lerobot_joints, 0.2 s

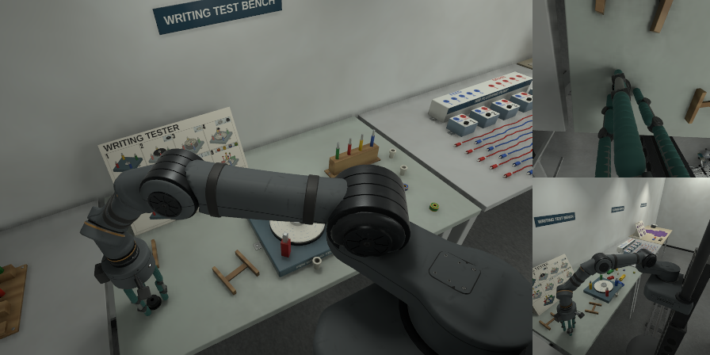R joints -22 -31 80 54 -14 53 -15, 497 439 20, 0 0 -100, 81 -59 1, 46. Torso joints 861. Base. Camera -23 296 786, 70 -27 -66, -42 -90 -7
{"j1.pos": -21.7, "j2.pos": -31.1, "j3.pos": 80.1, "j4.pos": 54.4, "j5.pos": -14.5, "j6.pos": 53.0, "j7.pos": -14.8, "grip.pos": 36, "t1.pos": 861.2, "forward.pos": 0.0, "left.pos": 0.0, "turn_left.pos": 0.0}

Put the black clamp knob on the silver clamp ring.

{"j1.pos": -21.7, "j2.pos": -31.1, "j3.pos": 80.1, "j4.pos": 54.5, "j5.pos": -14.4, "j6.pos": 53.0, "j7.pos": -14.8, "grip.pos": 20, "t1.pos": 861.2, "forward.pos": 0.0, "left.pos": -0.1, "turn_left.pos": 0.0}
